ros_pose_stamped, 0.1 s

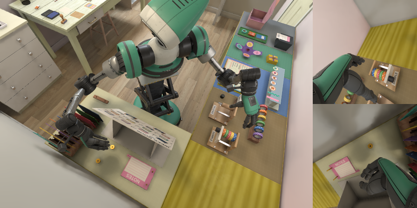R 409 -449 951, 48 79 -37, -2 -41 -91, 10, tips 15 34 124, 21 60 126, 4 60 125, -13 60 122, -27 62 109. L 540 203 1055, 0 0 -100, -100 0 0, 96, tips 15 12 123, 21 -106 124, 4 -106 125, -13 -107 122, -28 -104 102. Base. Camera 673 -336 1739, -44 23 -87, 39 92 5
right_pose: {position: {x: 0.4093, y: -0.4495, z: 0.9511}, orientation: {x: -0.815, y: 0.145, z: -0.203, w: 0.522}}
right_gripper: {position: 0.0104}
right_thumb: {thumb_x: 0.0151, thumb_y: 0.0343, thumb_z: 0.1243}
right_index: {index_x: 0.0211, index_y: 0.0595, index_z: 0.1256}
right_middle: {middle_x: 0.0038, middle_y: 0.0599, middle_z: 0.1254}
right_ring: {ring_x: -0.0126, ring_y: 0.0600, ring_z: 0.1217}
right_little: {little_x: -0.0272, little_y: 0.0624, little_z: 0.1094}
left_pose: {position: {x: 0.5403, y: 0.2034, z: 1.0547}, orientation: {x: 0.707, y: -0.707, z: -0.001, w: 0.000}}
left_gripper: {position: 0.0960}
left_thumb: {thumb_x: 0.0150, thumb_y: 0.0120, thumb_z: 0.1231}
left_index: {index_x: 0.0211, index_y: -0.1057, index_z: 0.1242}
left_middle: {middle_x: 0.0039, middle_y: -0.1062, middle_z: 0.1253}
left_ring: {ring_x: -0.0126, ring_y: -0.1069, ring_z: 0.1215}
left_little: {little_x: -0.0282, little_y: -0.1044, little_z: 0.1022}
base: {forward: 0.0000, left: 0.0000, turn_left: 0.000}

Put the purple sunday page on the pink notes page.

right_pose: {position: {x: 0.3779, y: -0.4715, z: 0.9937}, orientation: {x: -0.807, y: 0.091, z: -0.253, w: 0.526}}
right_gripper: {position: 0.0102}
right_thumb: {thumb_x: 0.0151, thumb_y: 0.0348, thumb_z: 0.1238}
right_index: {index_x: 0.0210, index_y: 0.0595, index_z: 0.1256}
right_middle: {middle_x: 0.0046, middle_y: 0.0597, middle_z: 0.1252}
right_ring: {ring_x: -0.0125, ring_y: 0.0600, ring_z: 0.1217}
right_little: {little_x: -0.0271, little_y: 0.0625, little_z: 0.1094}
left_pose: {position: {x: 0.5401, y: 0.2034, z: 1.0549}, orientation: {x: 0.707, y: -0.707, z: -0.001, w: 0.000}}
base: {forward: -0.0001, left: 0.0000, turn_left: 0.000}
